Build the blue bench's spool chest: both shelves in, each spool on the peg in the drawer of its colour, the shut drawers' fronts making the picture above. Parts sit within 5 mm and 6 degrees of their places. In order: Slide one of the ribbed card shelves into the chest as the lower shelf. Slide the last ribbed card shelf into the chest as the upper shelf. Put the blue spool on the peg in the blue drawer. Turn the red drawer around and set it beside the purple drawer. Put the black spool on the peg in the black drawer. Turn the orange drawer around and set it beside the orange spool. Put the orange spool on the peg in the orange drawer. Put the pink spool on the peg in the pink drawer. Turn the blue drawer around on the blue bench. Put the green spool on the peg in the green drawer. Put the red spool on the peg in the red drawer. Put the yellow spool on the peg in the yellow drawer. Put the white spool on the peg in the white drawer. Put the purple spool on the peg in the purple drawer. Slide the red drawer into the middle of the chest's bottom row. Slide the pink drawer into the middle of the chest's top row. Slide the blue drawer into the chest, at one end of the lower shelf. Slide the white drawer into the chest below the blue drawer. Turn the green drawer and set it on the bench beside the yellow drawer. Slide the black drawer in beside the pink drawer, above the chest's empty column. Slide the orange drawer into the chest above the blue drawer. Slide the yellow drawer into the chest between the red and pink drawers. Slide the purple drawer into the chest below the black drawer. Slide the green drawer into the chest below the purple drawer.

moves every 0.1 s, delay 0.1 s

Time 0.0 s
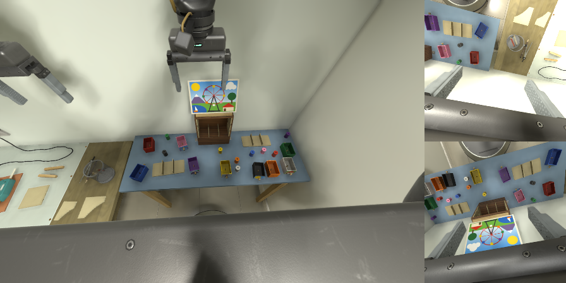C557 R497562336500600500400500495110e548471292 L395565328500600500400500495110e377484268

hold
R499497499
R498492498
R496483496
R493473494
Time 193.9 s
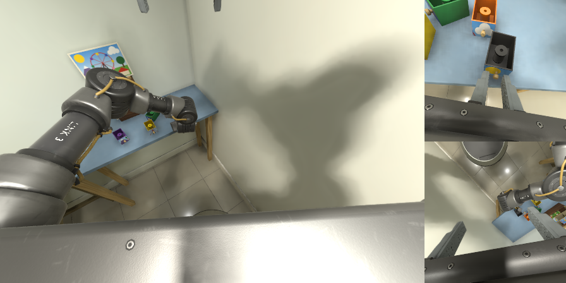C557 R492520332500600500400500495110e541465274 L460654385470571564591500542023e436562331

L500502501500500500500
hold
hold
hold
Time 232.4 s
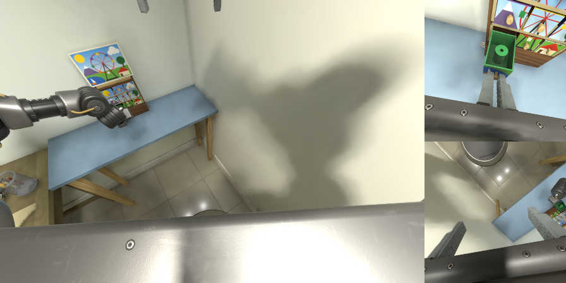C557 R492520332500600500400500495110e541465274 L390637380462571560584500553008e372557304

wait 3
L500500502501500501500
L499499504501499501500
L498499505
L497499505
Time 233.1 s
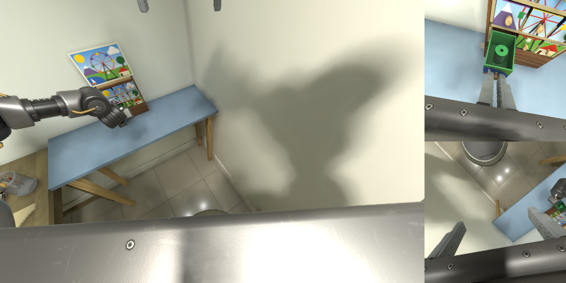C557 R492520332500600500400500495110e541465274 L389637381461570560584500554008e372557305

L497500504
L497500504
hold
hold
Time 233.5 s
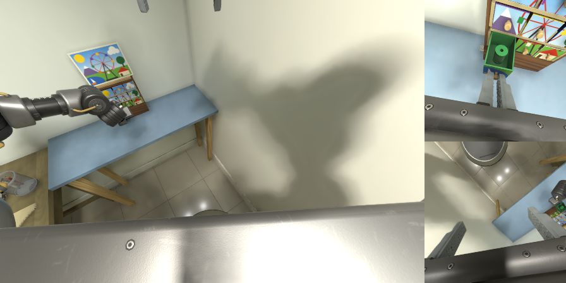C557 R492520332500600500400500495110e541465274 L388637383461570560584500554008e373557305

hold
hold
L498499503
L496499506501500500500
L493500510
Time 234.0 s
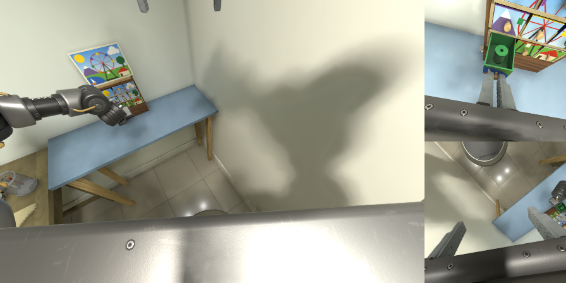C557 R492520332500600500400500495110e541465274 L387637384461570560584500554008e373557305

L490500513
L490500516
L490499516
L490499515
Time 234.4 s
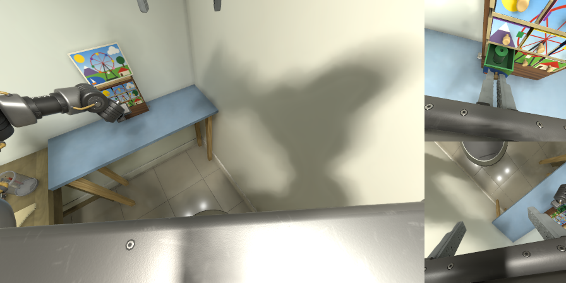C557 R492520332500600500400500495110e541465274 L384637390461569561584500554008e374557306

L491499514
L493500511
L495500508
L497499505
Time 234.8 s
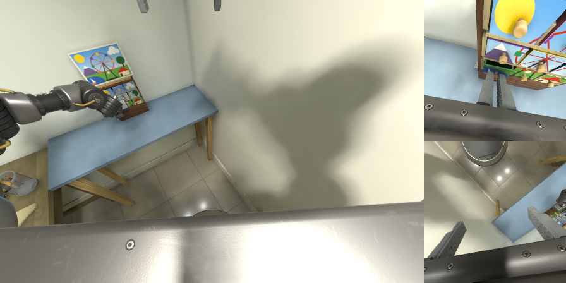C557 R492520332500600500400500495110e541465274 L380637395461569561584500554008e375558307

L499499502
L499500501
hold
hold
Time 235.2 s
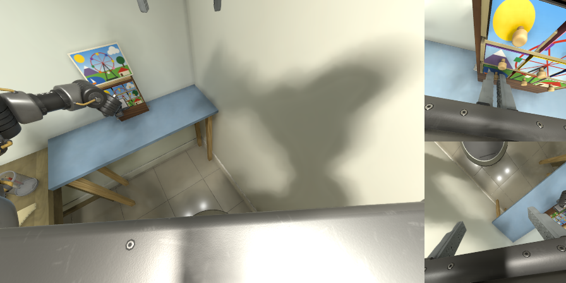C557 R492520332500600500400500495110e541465274 L379637396461569561584500554008e375558308

hold
L500500501500500500515
hold
hold
L500500500
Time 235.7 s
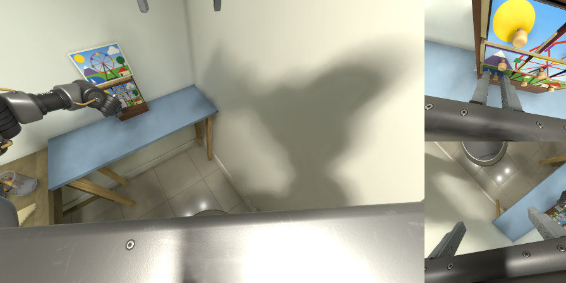C557 R492520332500600500400500495110e541465274 L379637397461569561584500554023e375558307

hold
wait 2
L502500497
L504500493500500500506
L506499487
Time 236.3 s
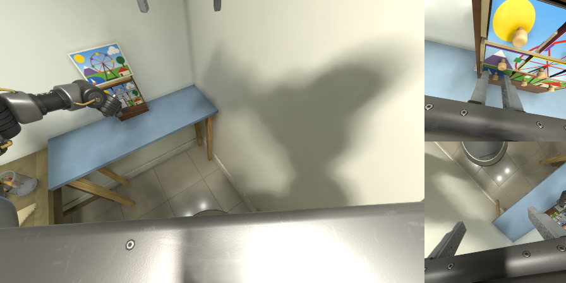C557 R492520332500600500400500495110e541465274 L380637396461569561584500554023e375558307

L506499482500500500521
L504500478
L502500475500500500519
L499500474e486497486
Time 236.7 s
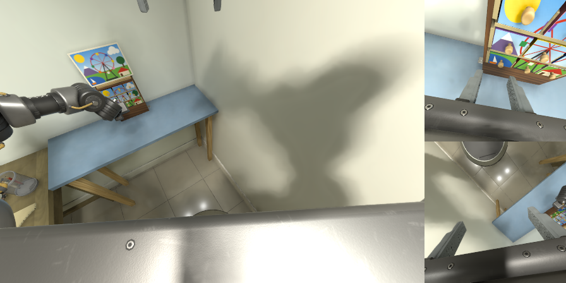C557 R492520332500600500400500495110e541465274 L382637389461569561584500554044e372557304

L497500474500500500523e486495486
L497500475
L497500475500500500519
L497501477
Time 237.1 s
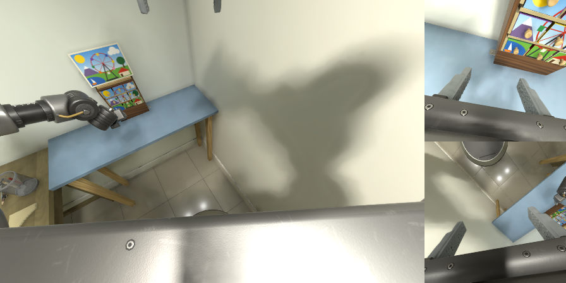C557 R492520332500600500400500495110e541465274 L381637376461569561584499554088e364556296

L497501480500500500505
L498500486
L498500491
hold
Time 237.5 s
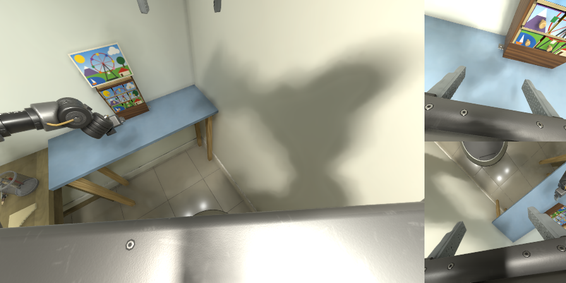C557 R492520332500600500400500495110e541465275 L380637369462569561584499554100e362557292

hold
hold
hold
hold
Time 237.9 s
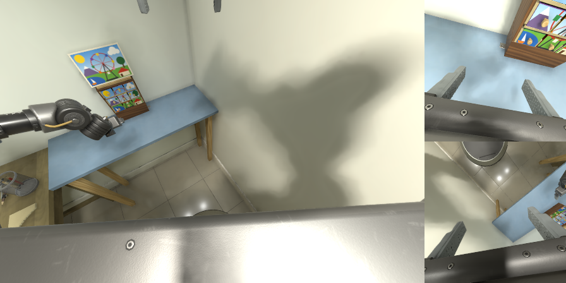C557 R492520332500600500400500495110e541465274 L379638368462569561584499554100e361557291

hold
hold
hold
hold
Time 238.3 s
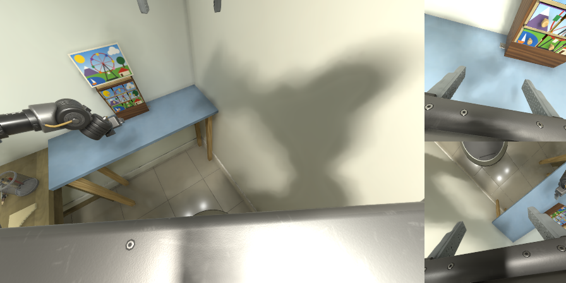C557 R492520332500600500400500495110e541465274 L379638368462569561584499554100e361557292

hold
hold
hold
hold
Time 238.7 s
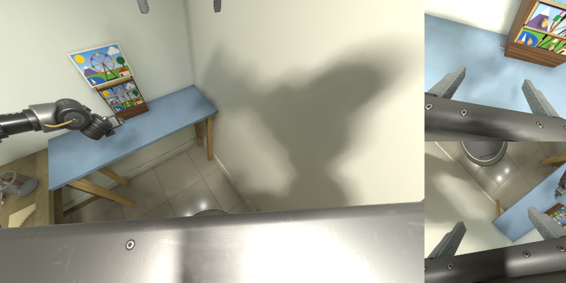C557 R492520332500600500400500495110e541465274 L379638368462569561584499554100e361557292

done
